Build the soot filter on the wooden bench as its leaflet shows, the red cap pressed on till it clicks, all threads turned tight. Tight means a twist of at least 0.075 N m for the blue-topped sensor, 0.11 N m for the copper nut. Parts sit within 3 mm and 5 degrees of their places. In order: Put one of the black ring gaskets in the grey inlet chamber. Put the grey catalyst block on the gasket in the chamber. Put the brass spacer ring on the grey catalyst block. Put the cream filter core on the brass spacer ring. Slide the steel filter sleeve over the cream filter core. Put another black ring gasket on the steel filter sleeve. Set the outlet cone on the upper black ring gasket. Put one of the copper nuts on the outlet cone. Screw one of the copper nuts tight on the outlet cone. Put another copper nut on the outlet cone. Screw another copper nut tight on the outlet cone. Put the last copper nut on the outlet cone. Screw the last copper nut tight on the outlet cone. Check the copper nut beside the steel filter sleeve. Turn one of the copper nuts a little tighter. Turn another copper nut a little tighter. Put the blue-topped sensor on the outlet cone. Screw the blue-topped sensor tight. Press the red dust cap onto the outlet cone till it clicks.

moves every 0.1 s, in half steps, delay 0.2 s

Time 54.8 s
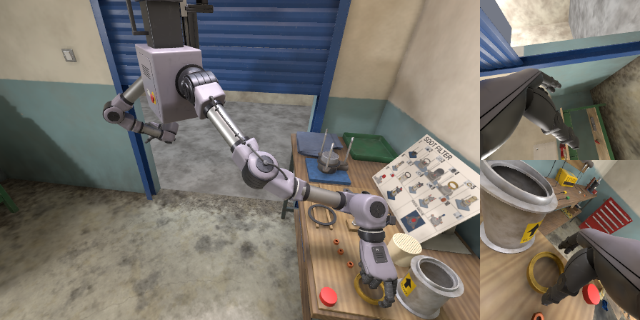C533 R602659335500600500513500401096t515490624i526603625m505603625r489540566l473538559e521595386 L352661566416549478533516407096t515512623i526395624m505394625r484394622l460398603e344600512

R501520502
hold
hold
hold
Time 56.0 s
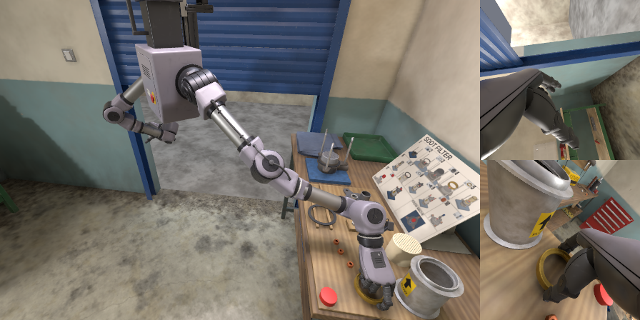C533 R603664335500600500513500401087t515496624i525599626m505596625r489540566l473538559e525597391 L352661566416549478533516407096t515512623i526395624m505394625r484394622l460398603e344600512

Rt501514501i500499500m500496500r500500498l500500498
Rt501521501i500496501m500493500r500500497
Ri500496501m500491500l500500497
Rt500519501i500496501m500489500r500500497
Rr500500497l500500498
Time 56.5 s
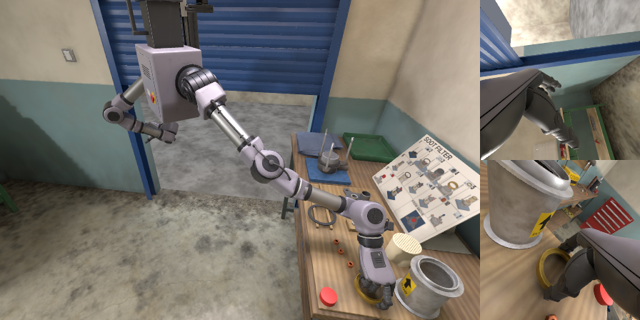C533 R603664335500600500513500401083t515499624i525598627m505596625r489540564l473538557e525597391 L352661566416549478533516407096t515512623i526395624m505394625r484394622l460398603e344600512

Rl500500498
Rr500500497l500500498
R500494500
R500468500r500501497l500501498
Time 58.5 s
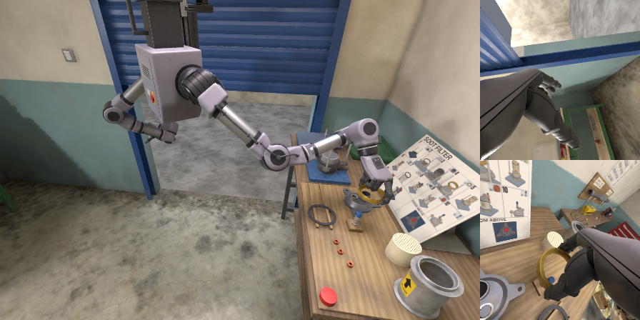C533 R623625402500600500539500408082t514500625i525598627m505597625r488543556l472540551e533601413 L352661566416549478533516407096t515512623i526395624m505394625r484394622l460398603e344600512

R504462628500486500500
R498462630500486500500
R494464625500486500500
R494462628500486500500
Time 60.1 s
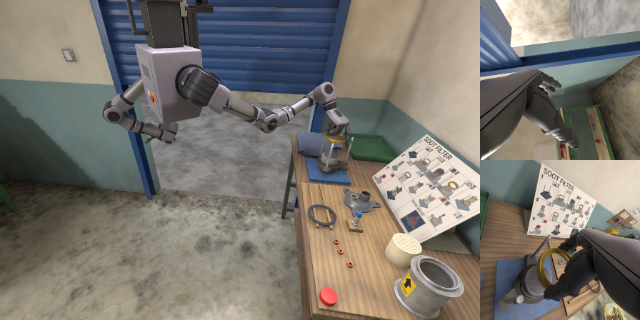C533 R620623489500600499567500426082t514500625i525598627m505597625r488543556l472540551e530595477 L352661566416549478533516407096t515512623i526395624m505394625r484394622l460398603e344600512

R500564497
R502536499
hold
hold
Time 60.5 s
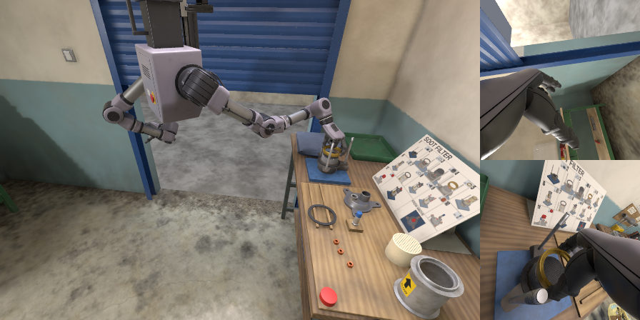C533 R620637489500600500567500426082t514500625i525598627m505597625r488543556l472540551e528599475 L352661566416549478533516407096t515512623i526395624m505394625r484394622l460398603e344600512

hold
R500500500500498500500
R498502501
R498506501
R498508501
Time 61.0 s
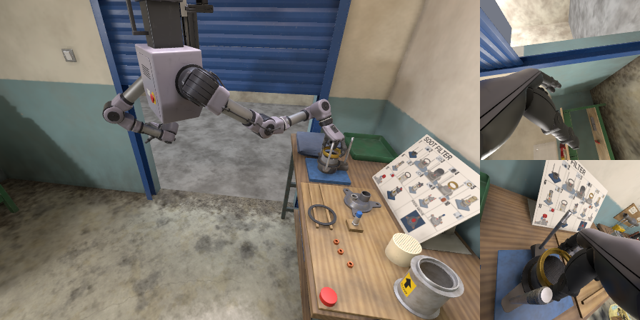C533 R620637489500600500568500426082t514500625i525598627m505597625r488543556l472540551e528599475 L352661566416549478533516407096t515512623i526395624m505394625r484394622l460398603e344600512

R498510501
R498510501
R500508500
R500508500t502517501
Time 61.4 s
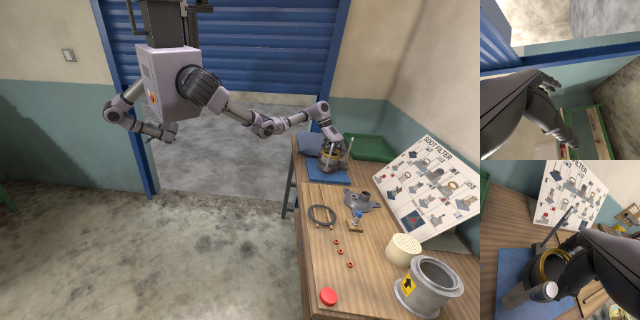C533 R620640489500600500568500426082t514500625i525598627m505597625r488543556l472540551e528600475 L352661566416549478533516407096t515512623i526395624m505394625r484394622l460398603e344600512

R500508500
R500510500
R500508500
R500498500
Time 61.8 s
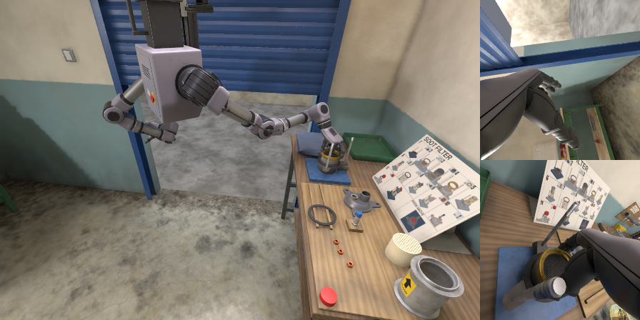C533 R620641489500600500568500426082t515500625i525598627m505597625r488543556l472540551e528600475 L352661566416549478533516407096t515512623i526395624m505394625r484394622l460398603e344600512

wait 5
R500500500t500513500i500497500m500491500
Rt500504500i500499500m500497500
Rt500499500i500501500m500501500
hold
Rt500500501m500502500
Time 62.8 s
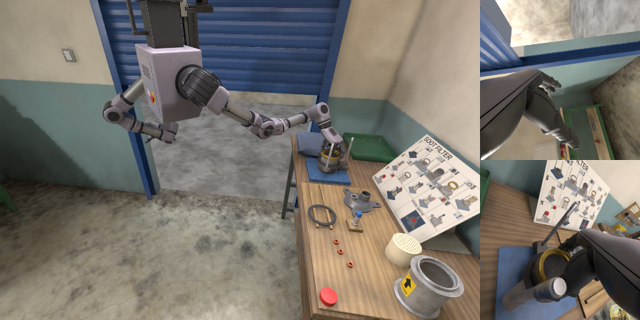C533 R620641489500600500568500426084t515497624i525597627m505597625r488543556l472540551e528600475 L352661566416549478533516407096t515512623i526395624m505394625r484394622l460398603e344600512

Ri500501500
Ri500501500m500501500
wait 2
R500468500t501498500m500502500
R500436500
R503406500t500497500i500502500m500503500r500499502l500499501
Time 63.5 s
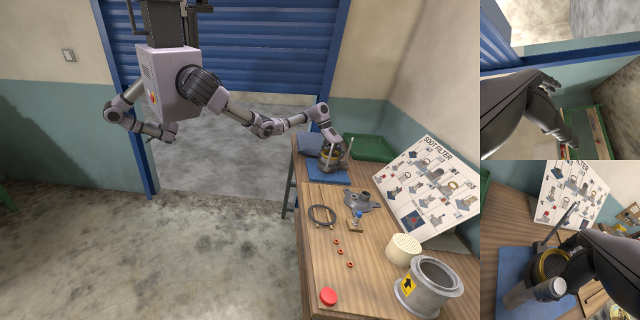C533 R619640489500600500568500426087t515496625i525599627m505599625r488543556l472540551e528600475 L352661566416549478533516407096t515512623i526395624m505394625r484394622l460398603e344600512

R502400499t499497499i500505499r500499505l500499504
R500392497i501505498r500499505l501498506
R501392492r500499506l501498506
R503404470502504499500t500499500r500499505
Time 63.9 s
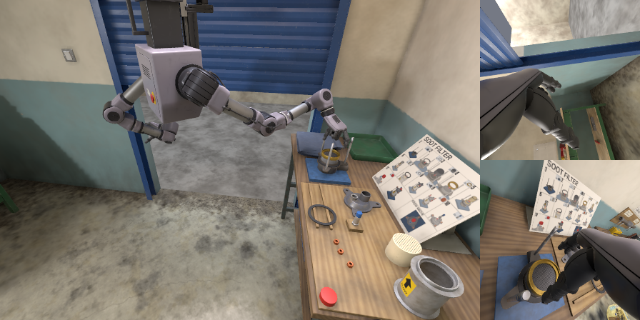C533 R620619489501600500568500426094t515493624i526602626m505602625r488541560l473539555e530595477 L352661566416549478533516407096t515512623i526395624m505394625r484394622l460398603e344600512

R505420444502512496500t500499500i500503499r500499504l500500502
R506456408503524490500i500503499l500500501
R508486381504536485500i500502499r500500501l500500501
R507518370504540485500r500500501
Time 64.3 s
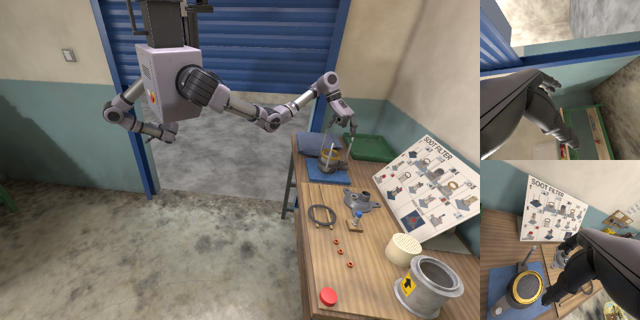C533 R621603478505600502561498421094t515491624i525600626m505602625r489540565l473538559e535592473 L352661566416549478533516407096t515512623i526395624m505394625r484394622l460398603e344600512

R507528367504540485500
R507534367502538486500
R507534370504536485500
R504532372504536485500
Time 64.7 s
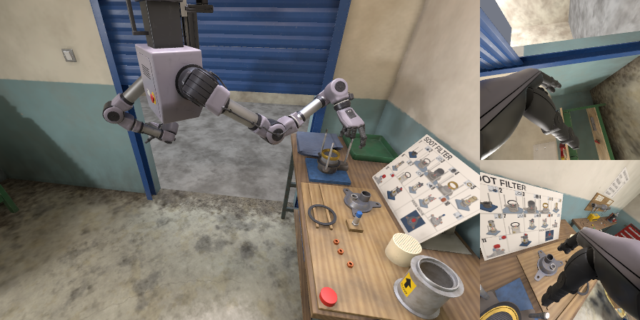C533 R623607451516599501536495407093t515492624i525598627m505602625r489540566l473538559e537600455 L352661566416549478533516407096t515512623i526395624m505394625r484394622l460398603e344600512

R497532370504536485500
R488532371502536486500
R480536370502538486500
R472534376499536486500
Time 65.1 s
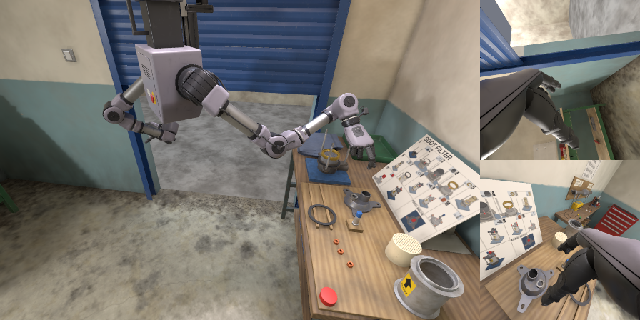C533 R623614424527596499510496401093t515492624i525598627m505602625r489540566l473538559e535605434 L352661566416549478533516407096t515512623i526395624m505394625r484394622l460398603e344600512

R463534375498536484500
R456534375498536484500
R452532381498536487500
R451532379498536487500
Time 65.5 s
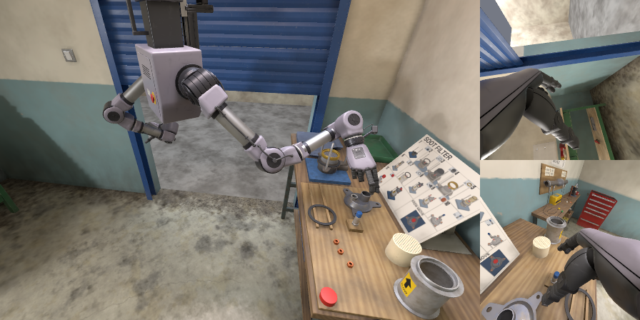C533 R618620401535593491488496401093t515492624i525598627m505602625r489540566l473538559e530607417 L352661566416549478533516407096t515512623i526395624m505394625r484394622l460398603e344600512

R450532377499536486500
R452532381499536486500
R454530387499534486500
R463524408499528488500
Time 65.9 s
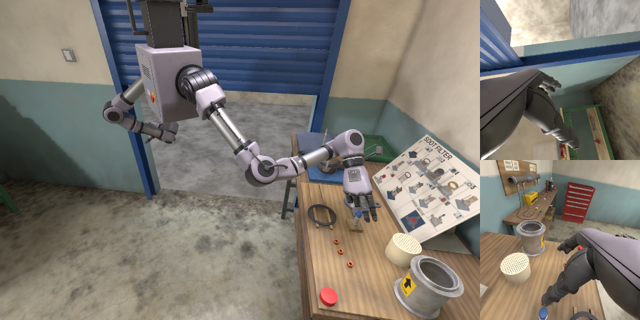C533 R607628373542589479459498409093t515492624i525598627m505602625r489540566l473538559e518600388 L352661566416549478533516407096t515512623i526395624m505394625r484394622l460398603e344600512

R475516434500520493500
R486508465500512497500
R496502488
R499500498
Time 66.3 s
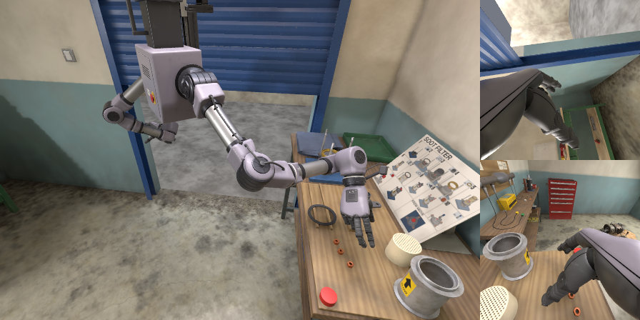C533 R601632358543586472446500416093t515492624i525598627m505602625r489540566l473538559e514592378 L352661566416549478533516407096t515512623i526395624m505394625r484394622l460398603e344600512

hold
B500499501
B498491509
B496476522
B495460537
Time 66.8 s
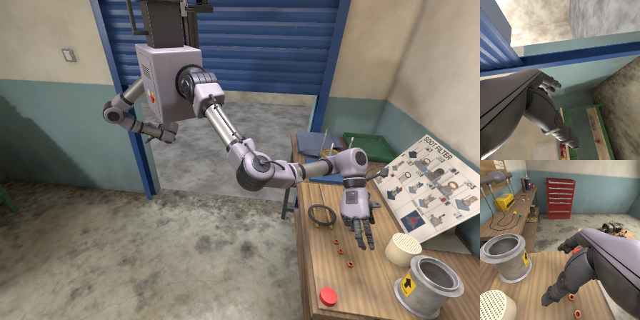C533 R601632358543586472446500416093t515492624i525598627m505602625r489540566l473538559e515591376 L352661566416549478534516407096t515512623i526395624m505394625r484394622l460398603e344600511

B494450546
B494447549
B494454542
B496469529
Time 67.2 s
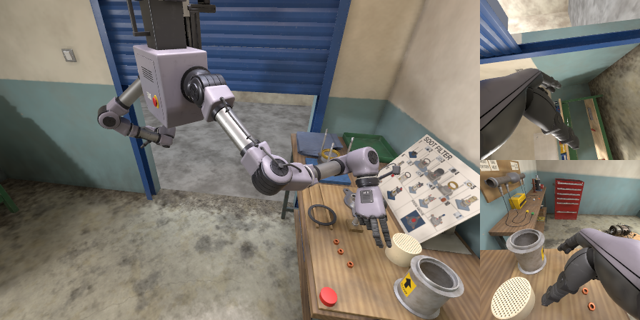C533 R621632362546586477455500411093t515492624i525598627m505602625r489540566l473538559e535591370 L350661542419549469543516411096t515512623i526395624m505394625r484394622l460398603e349600483

B498487513
hold
hold
hold
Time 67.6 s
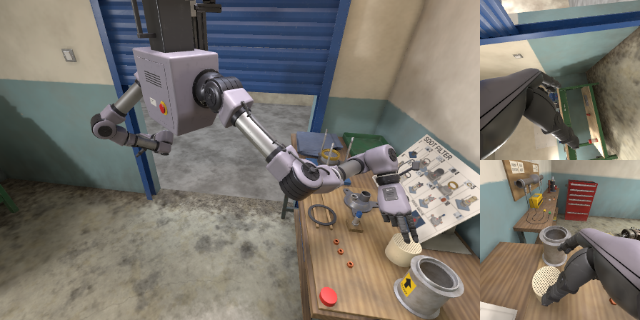C533 R634631365547586480462500408093t515492624i525598627m505602625r489540566l473538559e544591368 L351661525421549463550516415096t515512623i526395624m505394625r484394622l460398603e353600471

hold
hold
hold
R504512500
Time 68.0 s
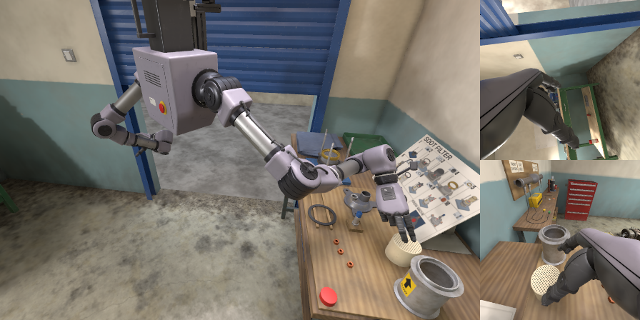C533 R633632365547586480461500408093t515492624i525598627m505602625r489540566l473538559e544591368 L351661526421549463549516414096t515512623i526395624m505394625r484394622l460398603e353600472

R512524501
R512532501
R511530499
R505518497
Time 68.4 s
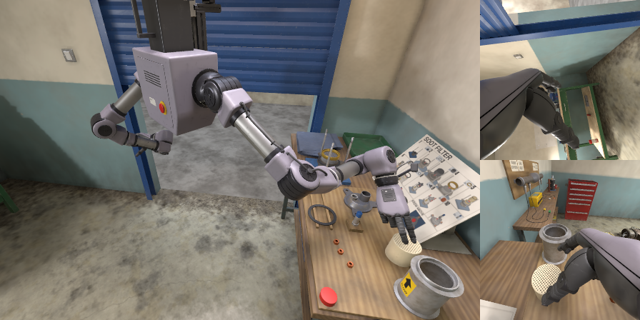C533 R634634365547586480461500408093t515492624i525598627m505602625r489540566l473538559e544594371 L351661526421549463549516415096t515512623i526395624m505394625r484394622l460398603e353600472

hold
hold
hold
R508520494499500498500
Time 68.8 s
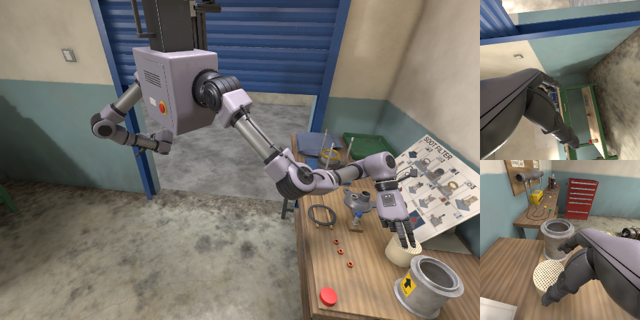C533 R635638365547586480461500408093t515492624i525598627m505602625r489540566l473538559e544598375 L351661526421549463549516415096t515512623i526395624m505394625r484394622l460398603e353600472

R515540490
R514548493
R513542495
R512538494
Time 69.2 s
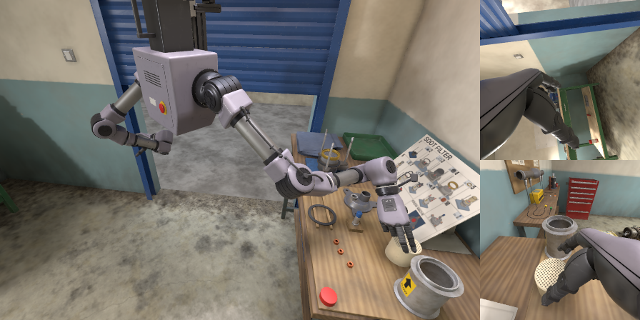C533 R637644364548586480461500408093t515492624i525598627m505602625r489540566l473538559e544601380 L350661526421549463549516415096t515512623i526395624m505394625r484394622l460398603e353600472

R513532495
R508520498
hold
R499502498
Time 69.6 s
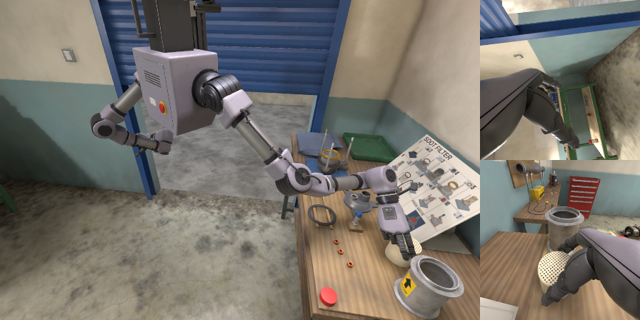C533 R640651363548586480461500408093t515492624i525598627m505602625r489540566l473538559e546604386 L351661526421549463549516415096t515512623i526395624m505394625r484394622l460398603e353600472

hold
Rt500502500m500498500
Rt500505500i500502499m500495500
Rt500505500m500495500
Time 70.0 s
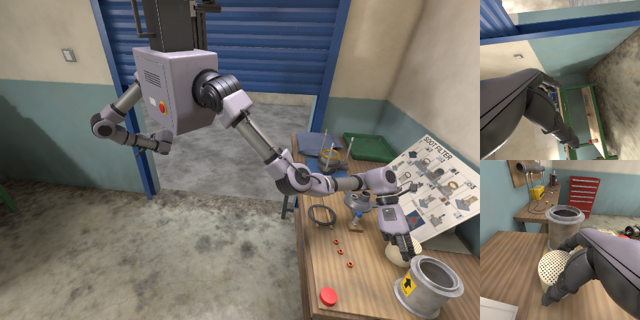C533 R640651363548585480461500408093t515492624i525598627m505602625r489540566l473538559e546604386 L350661526421549463549516415096t515512623i526395624m505394625r484394622l460398603e353600472

Rt500505500m500495500
Rt500505500i501507498m500495500
Rt500505500i501508498m500495500
Rt500505500m500495500
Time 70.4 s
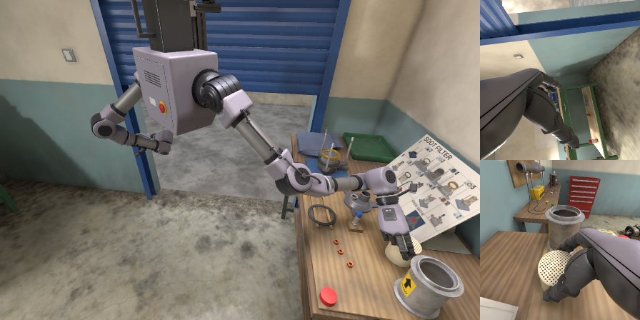C533 R640651363548585480461500408083t515498624i525596627m505596625r489540566l473538559e546604386 L350661526421549463549516415096t515512623i526395624m505394625r484394622l460398603e353600472

Rt500505500m500499500
Ri500499500m500498500
Rt500513501i500494502m500493500r500500497l500500498
Rt501521500i499490503m500488500
Rt501522499i499491502m500488499r500500497l500500497
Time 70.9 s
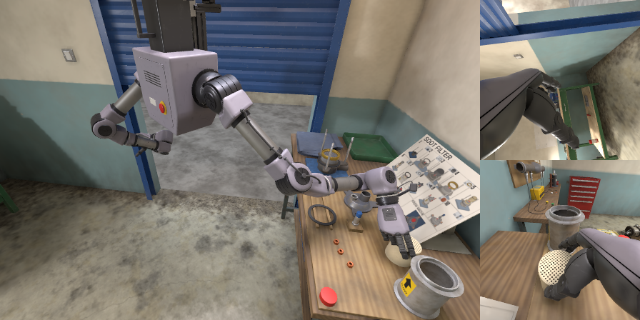C533 R640651363548585480462500408080t515502624i526602625m505594625r489540566l473538559e546604386 L351661526421549463549516415096t515512623i526395624m505394625r484394622l460398603e353600472

Ri500493501m500486499r500500497
Rm500485499l500500498
Ri500496501r500500497l500500498
Ri500497501r500500497l500500498
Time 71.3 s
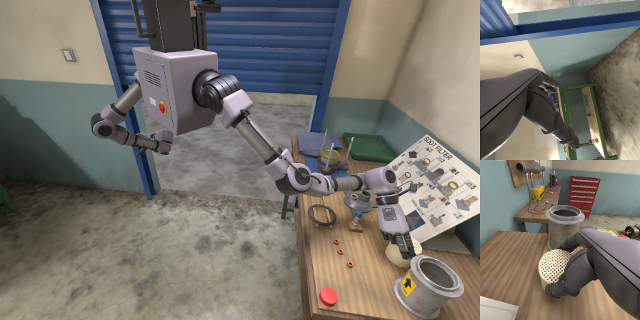C533 R640651363548585480461500408074t515505625i525595627m505594625r489540561l473538556e546604386 L351661526421549463549516415096t515512623i526395624m505394625r484394622l460398603e353600472

hold
R500494500r500501497l500501498
R501468502
R502440513500498500500
